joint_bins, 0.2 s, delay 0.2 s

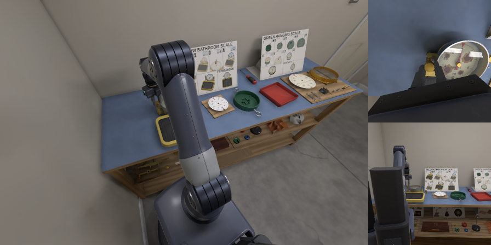R joints 5 46 67 -1 68 164, 592 -52 106, -1 -1 -100, 18 -98 1, 24. Torso joints 476. Base. Camera 6 115 675, 53 -31 -79, -51 -86 0

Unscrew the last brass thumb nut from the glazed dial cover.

127 128 128 127 128 45 34 128 128 128 128
